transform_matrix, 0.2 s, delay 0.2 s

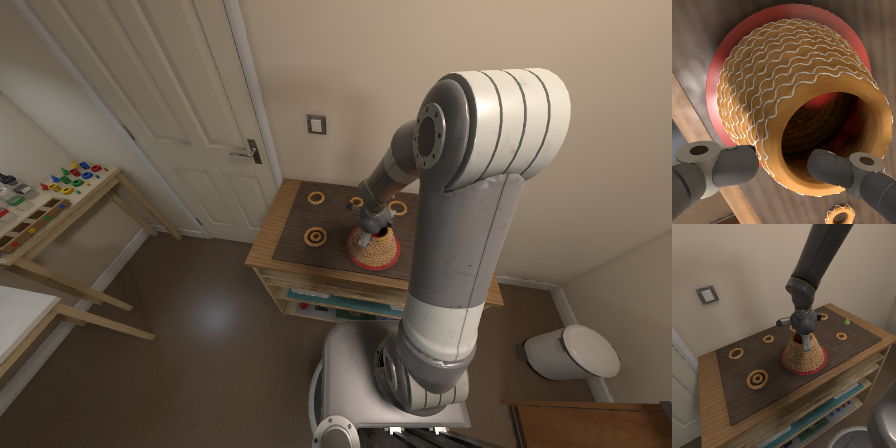R 507 16 170, 17 -11 -98, 83 -53 20, 32, tips 0 -29 158, 30 125 157, 0 26 160, -30 119 162. Base. Camera 15 157 872, 61 0 -79, 0 -100 0
matrix: 0.539 0.825 0.169 0.507 0.842 -0.528 -0.107 0.016 0.001 0.200 -0.980 0.170; gripper: 0.032; thumb: 0.000 -0.029 0.158; index: 0.030 0.125 0.157; middle: 0.000 0.026 0.160; ring: -0.030 0.119 0.162
base: 0.000 0.000 0.000

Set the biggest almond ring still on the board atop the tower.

matrix: 0.531 0.831 0.163 0.520 0.847 -0.521 -0.105 0.071 -0.002 0.194 -0.981 0.186; gripper: 0.019; thumb: 0.000 -0.024 0.158; middle: 0.000 0.020 0.160; ring: -0.030 0.124 0.156
